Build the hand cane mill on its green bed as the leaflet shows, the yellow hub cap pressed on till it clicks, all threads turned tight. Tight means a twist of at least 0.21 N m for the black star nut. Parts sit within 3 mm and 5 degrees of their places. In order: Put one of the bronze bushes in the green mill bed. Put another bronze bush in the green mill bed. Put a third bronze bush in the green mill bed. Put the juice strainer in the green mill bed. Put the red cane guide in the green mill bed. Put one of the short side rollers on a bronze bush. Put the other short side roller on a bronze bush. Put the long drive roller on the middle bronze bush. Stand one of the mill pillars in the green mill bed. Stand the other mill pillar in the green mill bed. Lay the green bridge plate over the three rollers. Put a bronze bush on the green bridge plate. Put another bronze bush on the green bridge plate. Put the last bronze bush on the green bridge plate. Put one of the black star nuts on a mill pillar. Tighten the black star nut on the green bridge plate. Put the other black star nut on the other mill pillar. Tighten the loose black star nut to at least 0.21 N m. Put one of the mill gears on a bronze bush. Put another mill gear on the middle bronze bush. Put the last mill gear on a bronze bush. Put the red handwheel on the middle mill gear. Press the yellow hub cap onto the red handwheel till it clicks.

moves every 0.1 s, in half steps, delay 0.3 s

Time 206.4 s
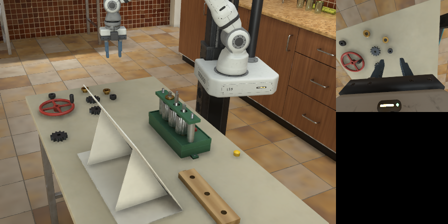C528 R445646652501600500596499528044e525542664

R490532507
R484556512
R476574519
R474588521
R472592520
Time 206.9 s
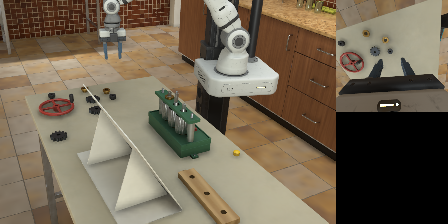C528 R444649652501600500596499528053e523543664

R474590521
R476582522
R481562515
R487540509
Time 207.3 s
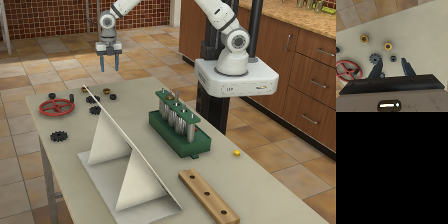C528 R439666657502600500596498528053e512552665

R494520505
hold
hold
hold
